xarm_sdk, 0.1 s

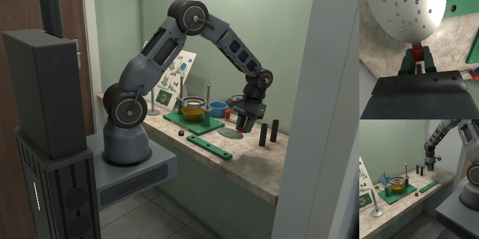R 464 -138 104, -19 7 -98, -4 100 8, 22. Base. Camera -402 -776 591, 60 69 -40, 76 -65 2
arm.set_servo_cartesian([463.9, -137.7, 103.8, 175.4, -10.9, -176.8])
arm.set_gripper_position(196)
base.move(0.0, 0.0, 0.0)

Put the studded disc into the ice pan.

arm.set_servo_cartesian([454.5, -122.3, 108.0, 173.5, -10.8, -167.5])
arm.set_gripper_position(0)
base.move(0.1, 0.0, 0.0)
